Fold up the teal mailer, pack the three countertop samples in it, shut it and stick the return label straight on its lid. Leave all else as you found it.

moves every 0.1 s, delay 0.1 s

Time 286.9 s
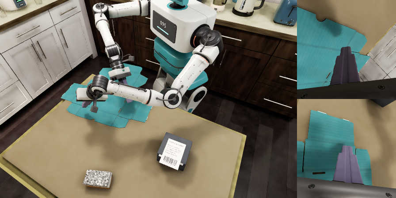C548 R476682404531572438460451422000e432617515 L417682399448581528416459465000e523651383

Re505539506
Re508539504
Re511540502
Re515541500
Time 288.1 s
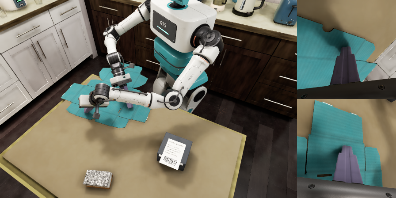C548 R476692403531572438460451423000e441651519 L417693398448581528416458465000e525655385

R509509512502503500500 L518510479
R513510520504502500500 L529510468
R513511526505502499500 L537512464
R511512529505503499500 L539512467499500497500
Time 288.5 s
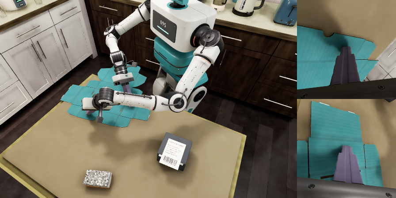C548 R478692406528571435458448426000e441653522 L422692393446579529417456466000e531657382

R507512532506502499500 L541512473
R503512534506502499500 L542512478
R497512535506502499500 L542512483497500495500e533501487
R492512535506503500500 L540509490498501496500e534500488
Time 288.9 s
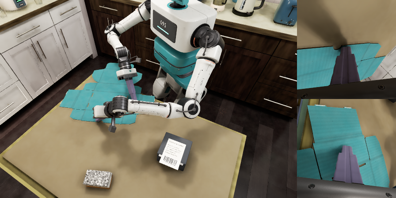C548 R481692418525571434454449427000e441654535 L439693383445578530418455465000e549660374

R487511534506503500500 L540509496
R483510533506503500500 L539509501500501496500
R477511532505503500500 L537509507500501496500
R473510531505503500500 L535509512
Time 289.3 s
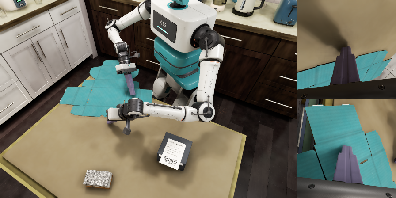C548 R476692429523572435451451428000e440651547 L453693382444578530418454466000e564661372

R468510529506504501500 L533509518500502495500
R465510526505504502500 L530509522
R461510523505504502500 L526509526501502496500
R457510522505504502500 L522509530
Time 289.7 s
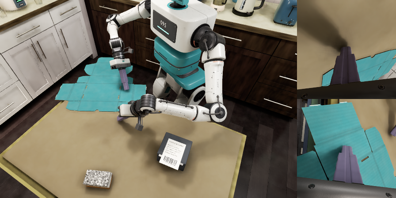C548 R465693439521573435448452429000e441646559 L465693388445578528418454467000e575662371

R455509517504504501500 L518509535503503496500
R453509514504504501500 L513509538
R447509510504504502500 L507509541
R449509506503504502500 L502509543503503497500
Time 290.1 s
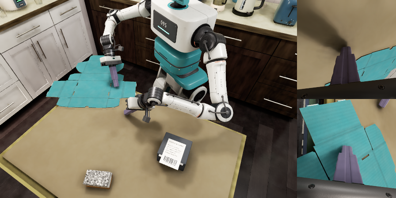C548 R450693444519575436445454430000e441642563 L470693397445579528417454468000e578662372

R450509502503504502500 L496509544
R450509498503504501500 L491509544
R451509494503504501500 L485509543503502499500
R452509491503504501500 L481509540
